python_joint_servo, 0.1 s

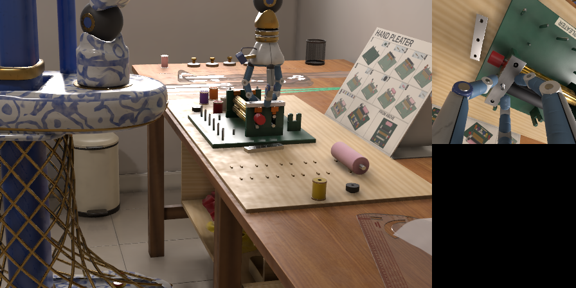R joints 36 30 27 109 -20 45 -99, 487 -113 918, 1 -2 -100, -20 98 -2, 34, tips 0 -20 149, 22 15 148, -23 16 148. Torso joints 536. Base. Camera 325 -1908 1338, 2 96 -29, 100 -2 2
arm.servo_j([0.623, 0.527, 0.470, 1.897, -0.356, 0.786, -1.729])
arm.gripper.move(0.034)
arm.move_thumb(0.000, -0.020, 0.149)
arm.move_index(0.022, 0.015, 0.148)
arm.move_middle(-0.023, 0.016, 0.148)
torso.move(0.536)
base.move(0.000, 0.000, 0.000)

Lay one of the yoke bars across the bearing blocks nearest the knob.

arm.servo_j([0.623, 0.526, 0.470, 1.899, -0.357, 0.785, -1.729])
arm.gripper.move(0.019)
arm.move_thumb(0.000, -0.006, 0.143)
arm.move_index(0.018, 0.005, 0.145)
arm.move_middle(-0.019, 0.008, 0.146)
